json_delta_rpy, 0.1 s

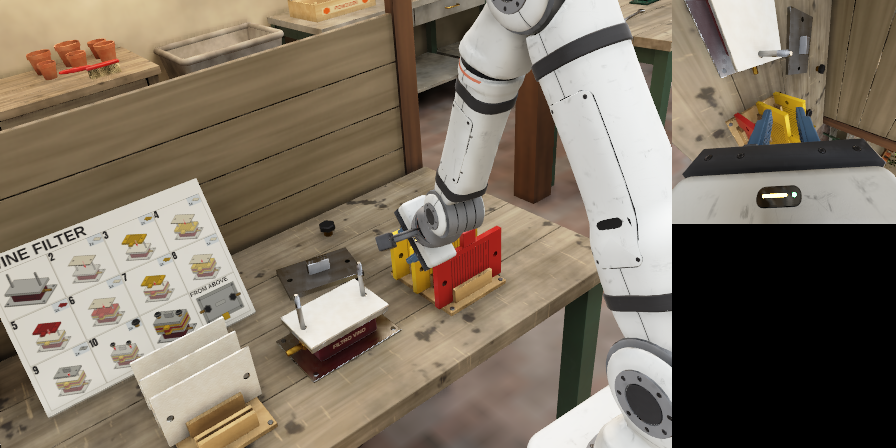R 15 -532 171, -9 -71 -70, 0 -70 72, 34. Base. Camera 498 213 771, -36 -78 -52, -86 49 -14

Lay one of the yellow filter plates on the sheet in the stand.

{"arm": {"position": {"x": -10.5, "y": -5.4, "z": 4.7}, "rotation": {"roll": 3.2, "pitch": -0.1, "yaw": 0.2}}}
